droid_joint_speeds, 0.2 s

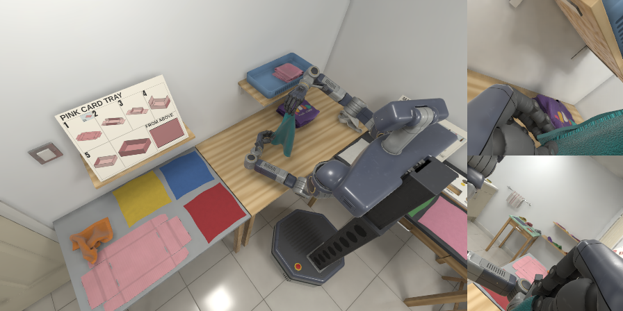R joints 21 76 -55 59 130 -92 -69, 488 0 372, -22 53 -82, -32 76 57, 0, tips 13 39 126, 21 50 125, 4 50 126, -13 47 122, -28 49 109. L joints -30 27 60 77 62 -89 -2, 527 53 187, -16 -98 -10, -99 16 0, 6, tips 16 -40 122, 21 -59 124, 4 -62 124, -13 -58 122, -28 -60 109. Torso joints 582. Base. Camera -76 751 1225, 48 -33 -81, -55 -84 2

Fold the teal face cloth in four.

[0.00, 0.00, 0.00, 0.00, 0.00, 0.00, 0.00, 1.00, 0.000, 0.000, 0.000, 0.000, 0.000, 0.000, 0.000, 0.000, 0.000, 0.000, 0.000, 0.000, 0.000, 0.000, 0.000, 0.00, 0.00, 0.00, 0.00, 0.00, 0.00, 0.00, 1.00, -0.002, 0.006, 0.003, 0.000, 0.000, 0.000, 0.000, 0.006, -0.002, 0.000, 0.000, 0.000, 0.005, 0.004, 0.000, 0.000, 0.000, 0.000, 0.00]
